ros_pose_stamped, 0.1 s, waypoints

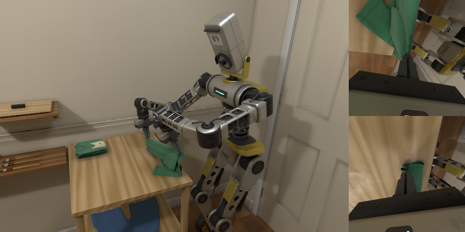R 414 -263 866, -12 14 -98, -98 -19 9, 3. L 343 21 923, -40 9 -91, -91 -18 38, 3. Base. Camera 762 943 1488, -37 -86 -36, -92 39 2
right_pose: {position: {x: 0.4142, y: -0.2629, z: 0.8662}, orientation: {x: -0.767, y: 0.635, z: 0.090, w: 0.018}}
right_gripper: {position: 0.0032}
left_pose: {position: {x: 0.3427, y: 0.0207, z: 0.9227}, orientation: {x: 0.746, y: -0.633, z: -0.183, w: 0.098}}
left_gripper: {position: 0.0033}
base: {forward: 0.0000, left: 0.0000, turn_left: 0.000}

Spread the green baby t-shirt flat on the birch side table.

right_pose: {position: {x: 0.4179, y: -0.2590, z: 0.8607}, orientation: {x: -0.754, y: 0.648, z: 0.105, w: -0.020}}
right_gripper: {position: 0.0004}
left_pose: {position: {x: 0.3571, y: 0.0300, z: 0.9078}, orientation: {x: 0.748, y: -0.632, z: -0.180, w: 0.096}}
left_gripper: {position: 0.0007}
base: {forward: 0.0000, left: -0.0004, turn_left: 0.000}
